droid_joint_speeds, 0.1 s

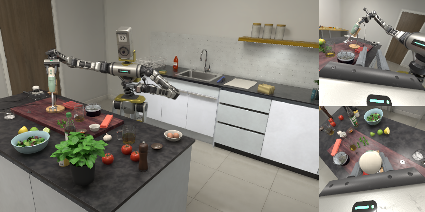R joints 116 78 -89 80 -68 71 -24, 521 -446 337, 68 36 -63, 47 -88 0, 44. L joints 17 56 -13 117 -32 59 -69, 362 134 257, 0 -99 10, -100 0 1, 28. Torso joints 474. Base. Camera 2198 851 831, -91 -22 -36, -25 97 3

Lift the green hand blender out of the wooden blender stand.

[0.42, -0.27, -0.42, -0.24, 0.01, 0.18, 0.05, 0.69, -0.01, 0.00, 0.01, 0.00, 0.01, 0.01, -0.01, 0.75, 0.000, 0.000, 0.000, 0.00]
